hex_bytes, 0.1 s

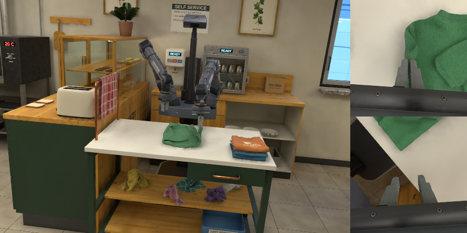R -44 560 2211, 0 100 0, -62 0 -78, 33. L 191 557 1837, 2 98 -22, -99 5 13, 3. Base. Camera 1452, 2 27 96, 100 -6 0

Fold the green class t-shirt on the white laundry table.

800800800800800800B228128807E380F81D827FFF800800800
